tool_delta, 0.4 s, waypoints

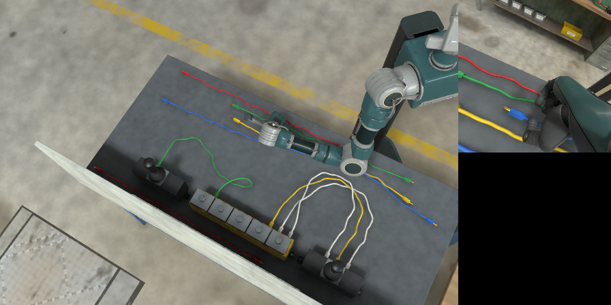R 18 1736 826, -23 96 14, 55 1 84, 13, tips 18 27 106, 17 66 108, 6 44 74, -10 41 66, -22 39 60. Base. Camera 1760, -8 92 38, 100 9 0

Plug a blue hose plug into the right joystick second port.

R515493527500500499490t500506499i501495498m500500499r500500500l501500499 B500500500
